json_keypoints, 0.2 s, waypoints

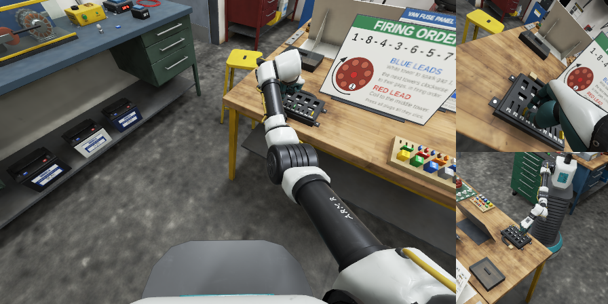R 722 -244 65, 4 -3 -100, 82 -57 5, 0, tips 15 37 124, 17 57 126, 6 44 74, -10 40 66, -21 39 59. Base. Camera 103 -3 530, 59 -1 -81, -1 -100 0
{"arm": {"points": [716.7, -240.4, 185.2, 713.6, -237.8, 64.8, 729.9, -249.3, 65.8], "thumb": [15.0, 36.6, 124.1], "index": [16.6, 56.6, 125.9], "middle": [6.1, 43.6, 74.4], "ring": [-9.7, 40.4, 65.6], "little": [-21.3, 39.3, 59.4]}, "base": [0.0, 0.0, 0.000]}

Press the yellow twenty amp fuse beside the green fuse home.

{"arm": {"points": [716.8, -240.4, 184.1, 713.5, -237.6, 63.8, 730.2, -249.4, 64.8], "thumb": [15.0, 37.8, 124.4], "index": [16.8, 56.5, 125.5], "middle": [6.1, 43.7, 74.8], "ring": [-9.8, 40.4, 65.8], "little": [-21.0, 39.2, 59.5]}, "base": [0.2, -0.2, 0.000]}
